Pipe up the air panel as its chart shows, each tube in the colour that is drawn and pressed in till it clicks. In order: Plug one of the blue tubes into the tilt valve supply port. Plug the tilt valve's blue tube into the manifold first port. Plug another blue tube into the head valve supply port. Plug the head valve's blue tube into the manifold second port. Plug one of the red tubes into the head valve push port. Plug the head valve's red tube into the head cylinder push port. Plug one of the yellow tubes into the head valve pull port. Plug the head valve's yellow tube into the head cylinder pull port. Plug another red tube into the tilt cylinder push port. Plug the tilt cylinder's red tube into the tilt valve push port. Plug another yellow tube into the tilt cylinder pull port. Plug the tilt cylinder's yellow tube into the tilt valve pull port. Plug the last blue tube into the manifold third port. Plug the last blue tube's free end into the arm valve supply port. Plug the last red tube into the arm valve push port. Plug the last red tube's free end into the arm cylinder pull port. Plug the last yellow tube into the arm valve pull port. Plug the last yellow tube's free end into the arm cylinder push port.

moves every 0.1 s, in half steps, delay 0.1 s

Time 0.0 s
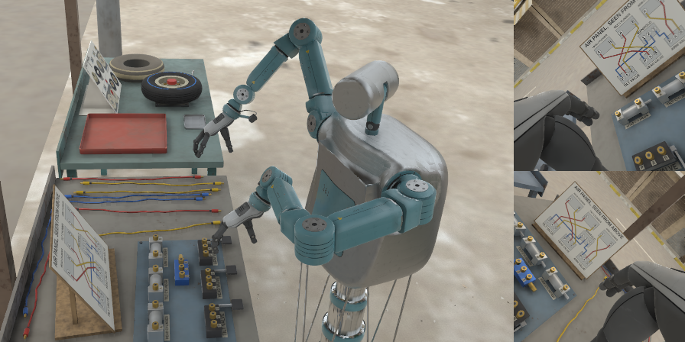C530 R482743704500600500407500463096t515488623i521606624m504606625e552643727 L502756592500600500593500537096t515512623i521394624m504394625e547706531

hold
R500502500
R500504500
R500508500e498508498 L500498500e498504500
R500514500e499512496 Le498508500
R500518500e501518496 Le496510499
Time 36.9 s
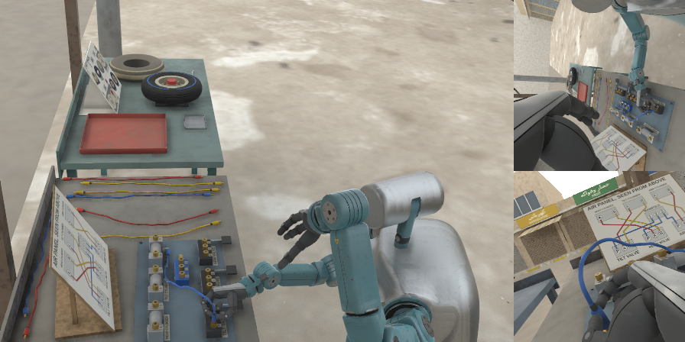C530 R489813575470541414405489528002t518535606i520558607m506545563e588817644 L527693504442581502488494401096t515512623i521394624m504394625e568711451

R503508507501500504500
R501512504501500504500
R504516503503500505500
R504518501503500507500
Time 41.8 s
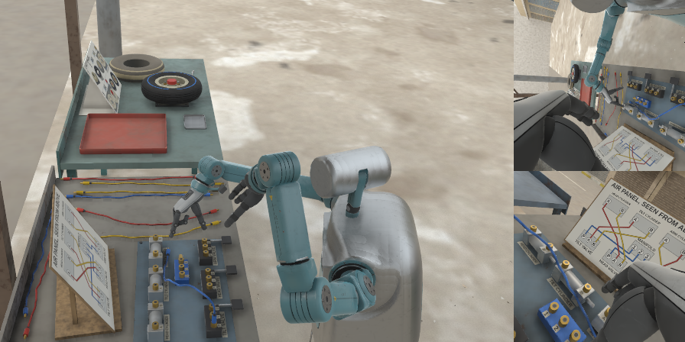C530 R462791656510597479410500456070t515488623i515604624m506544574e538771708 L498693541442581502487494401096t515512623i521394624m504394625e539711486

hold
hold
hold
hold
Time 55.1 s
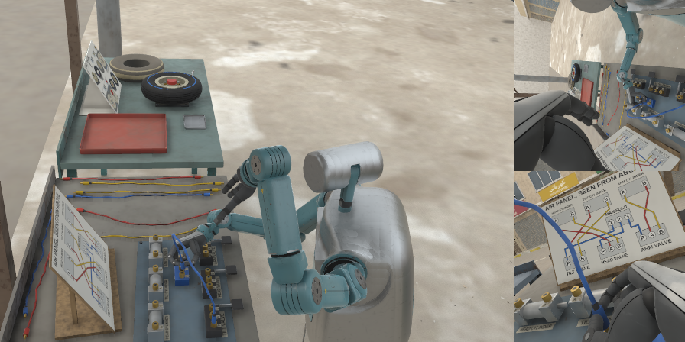C530 R461813632497546411400501504002t518535606i518559607m506545562e554812692 L495693545442581503487494401096t515512623i521394624m504394625e535711491

R500502500497500507500
R498504502493500515500
R498504502493500517500
R498504502495500517500
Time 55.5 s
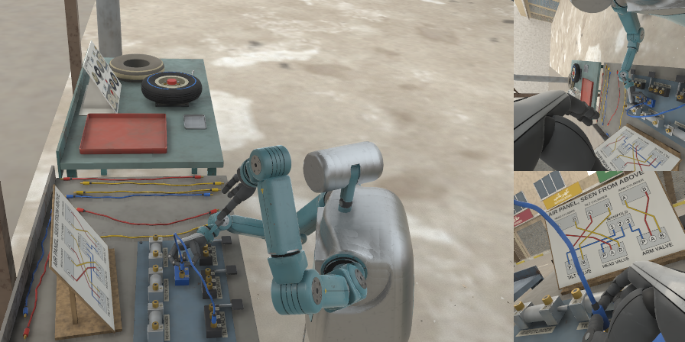C530 R461813632494543410400494504002t518535606i518559607m506545562e556813692 L495693545442581503487494401096t515512623i521394624m504394625e535711491

R498502502496500511500
hold
hold
hold
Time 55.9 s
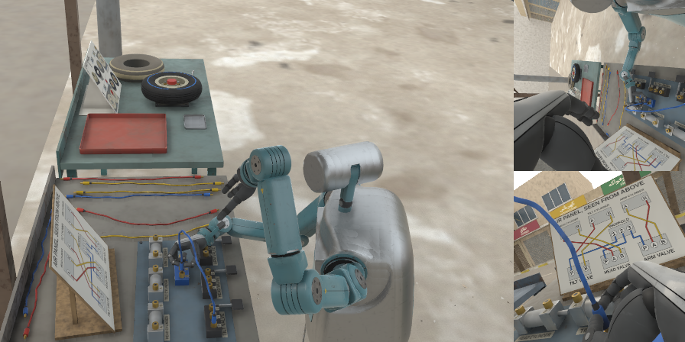C530 R460813633492540409401488504002t518535606i518559607m506545562e557814690 L495693545442581503487494401096t515512623i521394624m504394625e535711491

R502500498
R502500498500500502500
R502502498
R500504498
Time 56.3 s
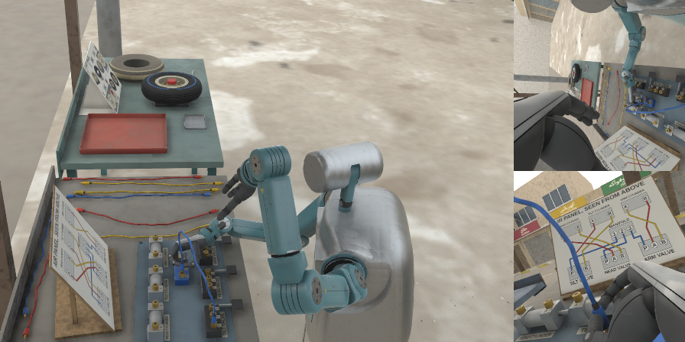C530 R461813632491540409401487504002t518535606i518559607m506545562e558814690 L495693545442581503487494401096t515512623i521394624m504394625e535711491

R500506500
R500508500
R500506500
hold
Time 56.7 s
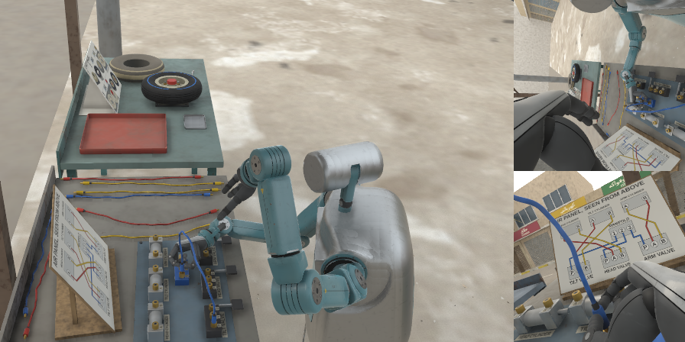C530 R461814632491540409401487504002t518535606i518559607m506545562e558815690 L495693545442581503487494401096t515512623i521394624m504394625e535711491

R500504500t501508496i502492497
Rt501510495i502490496
Rt501512494i502489495
R500506500502500500500t501515492i502487492
R502510500502500502500t501516491i502485491
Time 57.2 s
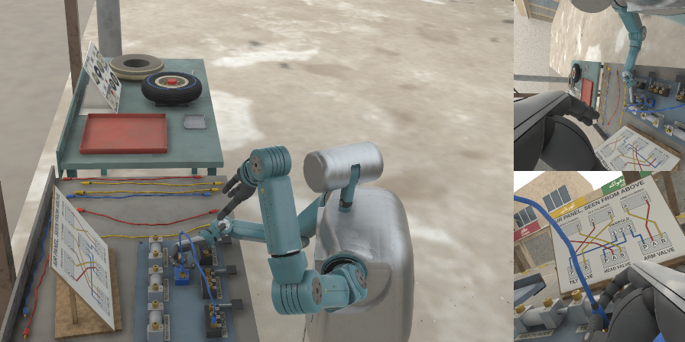C530 R461815632491540409401487504002t519535606i519558607m506545562e558815690 L495693545442581503487494401096t515512623i521394624m504394625e535711491

R502514500501500504500
R502516502501500506500
R502516502501500506500
R502520500501500506500
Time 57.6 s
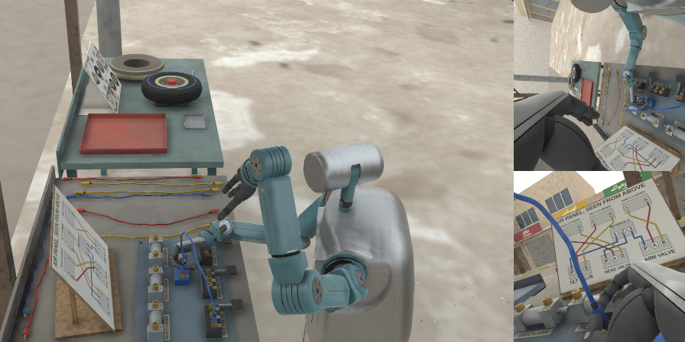C530 R461816632490540409402483504001t519535606i520558607m506545562e559815689 L495693545442581503487494401096t515512623i521394624m504394625e535711491

R502522500501500506500
R502526500501500506500
R502528500
R502532500
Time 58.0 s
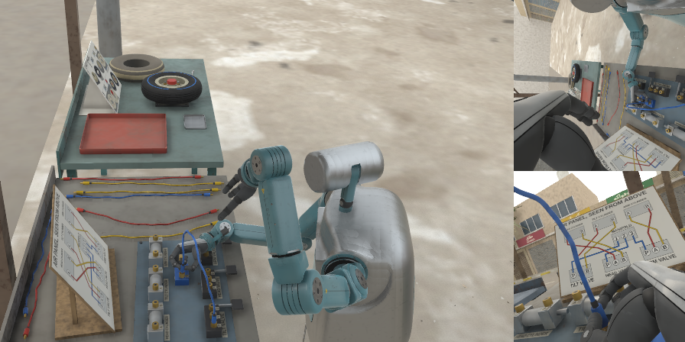C530 R461816632487539409403477504001t520535605i520558607m506545562e560816688 L495693545441581503487494401096t515512623i521394624m504394625e535711491

R504534501
R498502502500500500500
hold
hold
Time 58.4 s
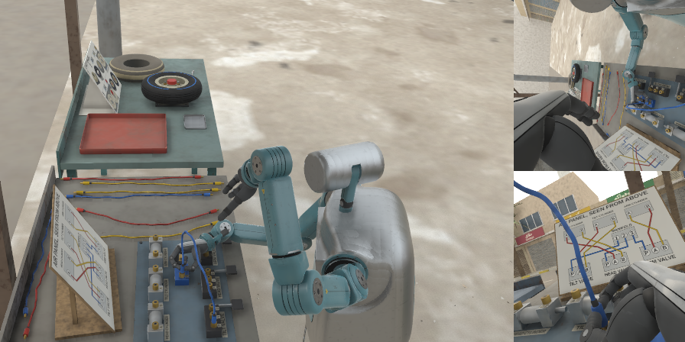C530 R461817633487542410403477504001t521535605i520558607m506545562e560816689 L495693544442581503487494401096t515512623i521394624m504394625e535711491

hold
hold
hold
hold
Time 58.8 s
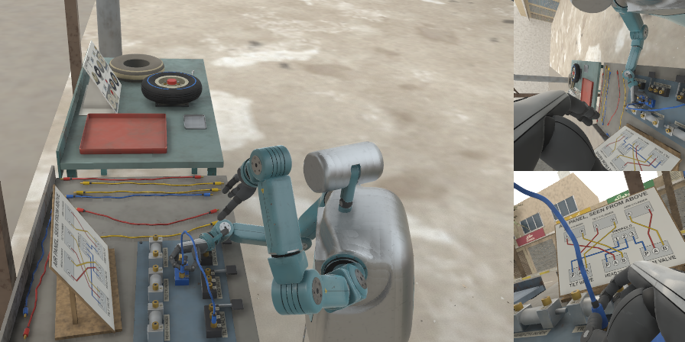C530 R461816633487540409403477504001t520535606i520558607m506545562e560816689 L495693545442581503487494401096t515512623i521394624m504394625e535711491

R498506502498500500500
R498512502
R500516500502500502500
R500520500501500504500
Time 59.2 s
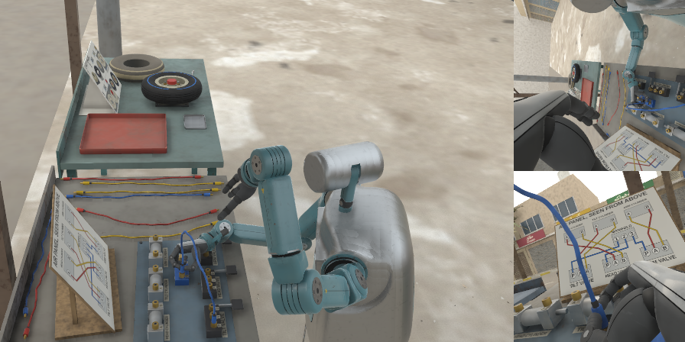C530 R461816633487540409403477504001t520535606i520558607m506545562e560816688 L495693545441581503487494401096t515512623i521394624m504394625e535711491

R500524500499500504500
R502528500497500504500
R502532500497500504500
R498502502500500500500
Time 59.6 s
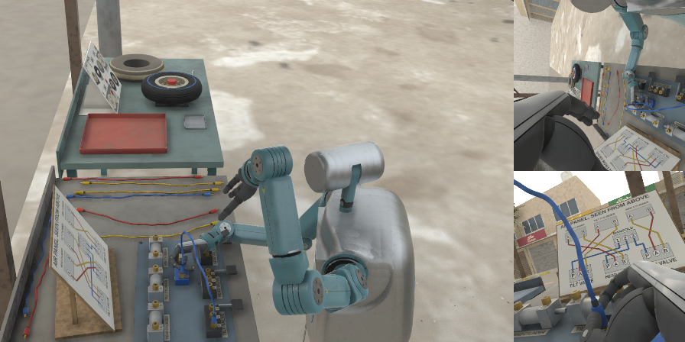C530 R461817633486541410403474504001t521535605i520558607m506545562e560816688 L495693544441581503487494401096t515512623i521394624m504394625e535711491

R500502502496500499500
R500498500
hold
R500500500495500503500
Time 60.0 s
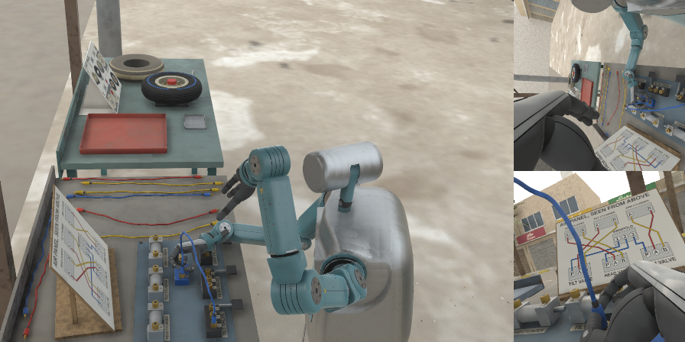C530 R460817633486542410403475503001t521535606i520558607m506545562e560816689 L495693545442581503487494401096t515512623i521394624m504394625e535711491

hold
hold
Rt500515491i502487492
R502500500493502503500t500507497i501494497
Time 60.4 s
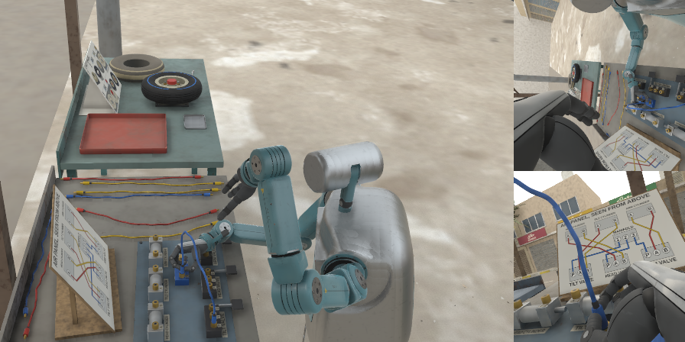C530 R461817633486542410403475503001t520535606i519558607m506545562e560816689 L495693545442581503487494401096t515512623i521394624m504394625e535711491

Rt500499500i501500500
R502502500495500503500t500499500i501501500
Rt500498500i500501499
Rt500498500i500501499
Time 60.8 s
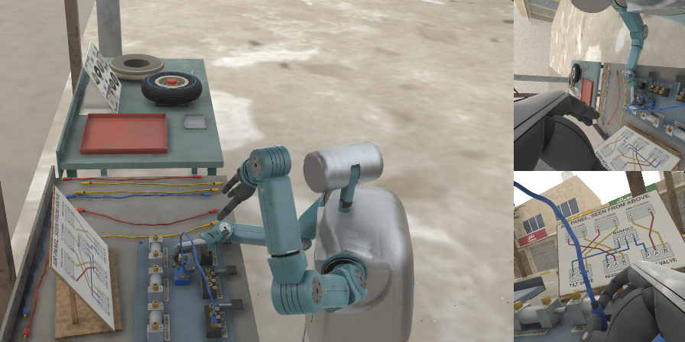C530 R460817633486541410403474503004t520533606i519560608m506545562e560816689 L495693545442581503487494401096t515512623i521394624m504394625e535711491

Rt500496501i500503499
Rt499493502i499507500m500499505
Rt498495501i498507501m500498507
Rt498498499i499504501m500498508
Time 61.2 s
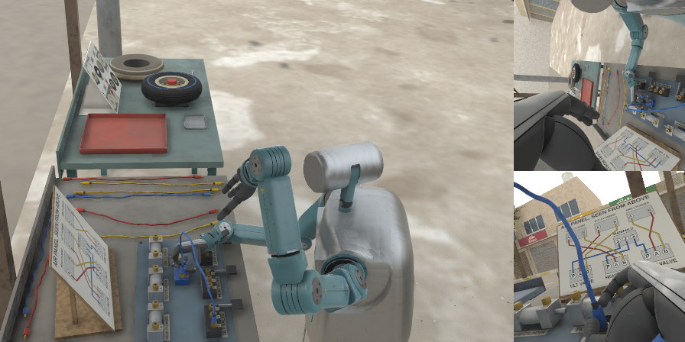C530 R460817633486541410404474503012t520528608i519565607m506544565e560816688 L495693545442581503487494401096t515512623i521394624m504394625e535711491

Rt498500499i499501501m500500506
Rm500501505
hold
R503496517498502502500
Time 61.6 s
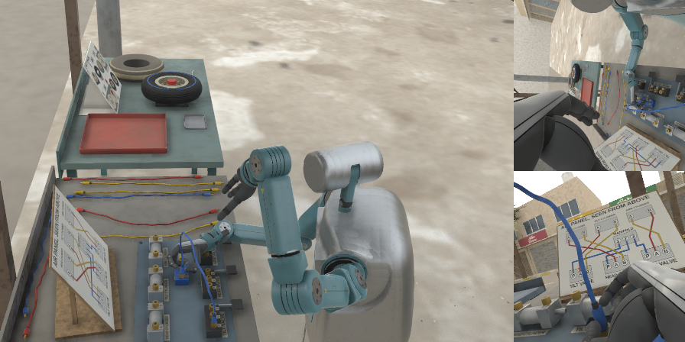C530 R460817633486541410404474503013t517527607i517567608m506544573e560816688 L495693545442581503487494401096t515512623i521394624m504394625e535711491

R506488540
R511476569504508499500
R515472589515516495500
R519476593524524492500
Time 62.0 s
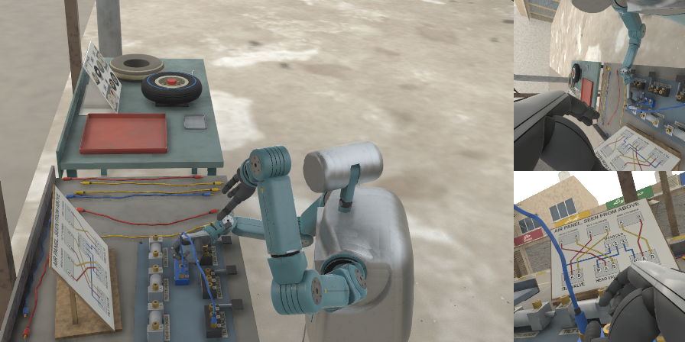C530 R462814644482544412403475507014t517527607i517567608m506544574e562815693 L495693545442581503487494401096t515512623i521394624m504394625e535711491

R520484583531528490500
R523488582533530488500
R524486584533530488500
R529486589531530486500e529484530
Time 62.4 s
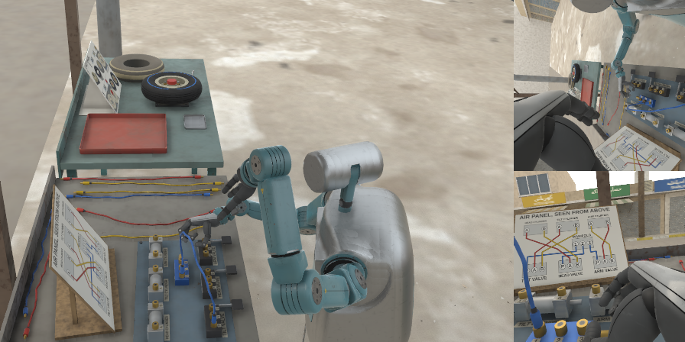C530 R466811663470564429405479521014t517527607i517567608m506544574e570810706 L495693545442581503487494401096t515512623i521394624m504394625e535711491

R535486592532530484500
R535488590530528483500
R533490584525526485500
R527490570521522486500
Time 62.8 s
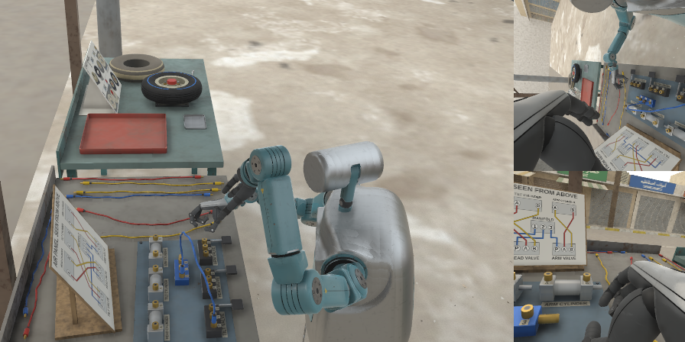C530 R473808683465581452409483538014t517527607i517567608m506544574e576806713 L495693545442581503487494401096t515512623i521394624m504394625e535711491

R523490558518518489500
R515494538512510492500
R505500515505504497500
R500500502
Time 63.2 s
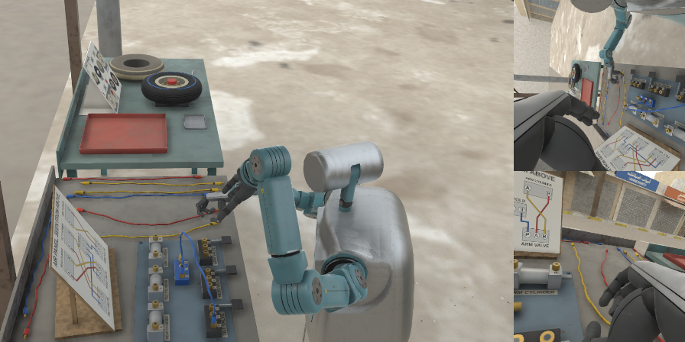C530 R477807694466587465413484546014t517527607i517567608m506544574e578802718 L495693545442581503487494401096t515512623i521394624m504394625e535711491

hold
hold
B499497507
B497489522
B495480539
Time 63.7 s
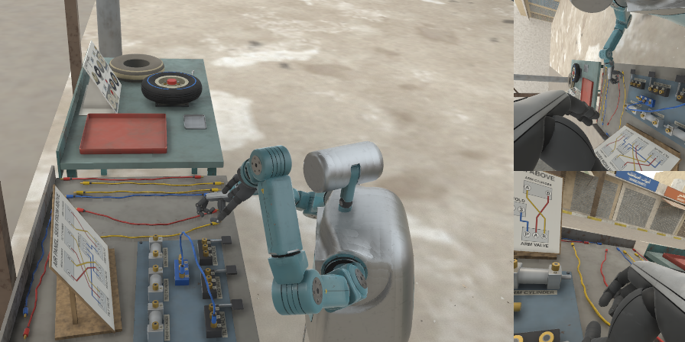C530 R476807694466587465412484545014t517527607i517567608m506544574e578801718 L495693544442581502488494401096t515512623i521394624m504394625e536711491

B493473552
B492470558
B493471556
B494475547
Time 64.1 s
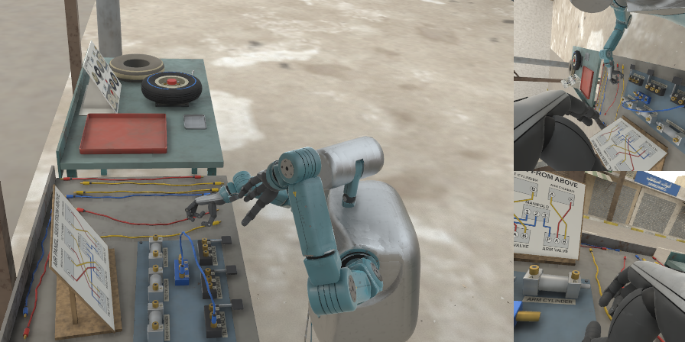C530 R468807685472587460407484532014t517527607i517567608m506544574e564801724 L509693540442581494502494400096t515512623i521394624m504394625e557711493

B496483533
B498493515
hold
hold
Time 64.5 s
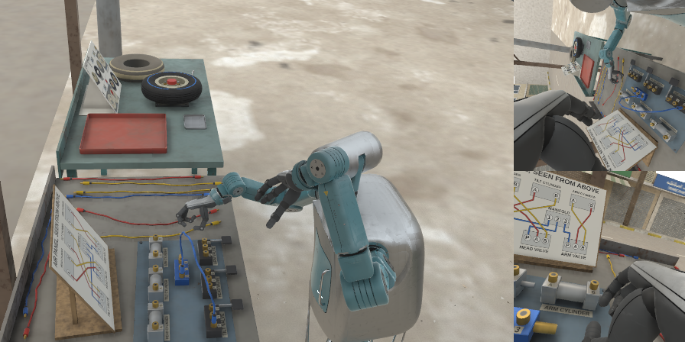C530 R463807679476587458404484522014t517527607i517567608m506544574e554801728 L519693539443581487513494401096t515512623i521394624m504394625e572711497

hold
hold
hold
hold
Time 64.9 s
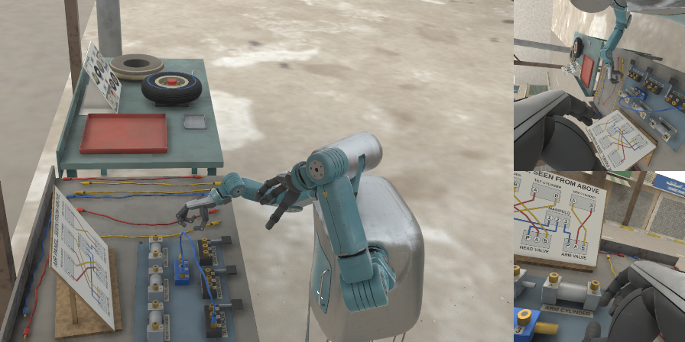C530 R463807678476587458404484522014t517527607i517567608m506544574e555802727 L518693538443581487513494401096t515512623i521394624m504394625e571711497

R498502520507506495500
R497504544514514491500
R495506568521520486500
R494508582526524483500
